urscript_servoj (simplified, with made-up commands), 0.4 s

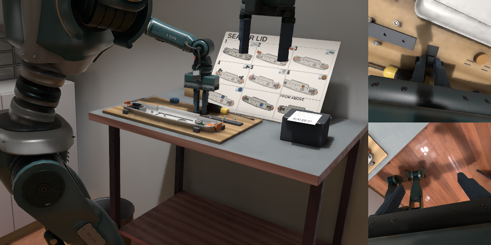R joints -11 119 22 120 -61 83 -143, 347 -332 289, 0 0 -100, 0 -100 0, 110. L joints 80 27 -100 82 -97 74 87, 509 126 28, 1 -1 -100, -51 86 -1, 17. Torso joints 398. Base. Camera -222 -956 384, 50 81 -30, 86 -51 4
right: servoj([-0.1873, 2.0713, 0.3756, 2.1014, -1.0678, 1.4547, -2.4984])
right: rq_move(0)
left: servoj([1.3987, 0.4785, -1.7496, 1.4225, -1.6915, 1.2865, 1.5105])
left: rq_move(215)
set_torso([0.398])
set_base([0.000, 0.000, 0.0000])

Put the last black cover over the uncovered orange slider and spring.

left: servoj([1.4066, 0.4823, -1.7454, 1.4305, -1.6864, 1.2950, 1.5126])
left: rq_move(255)
set_base([0.000, 0.000, 0.0001])
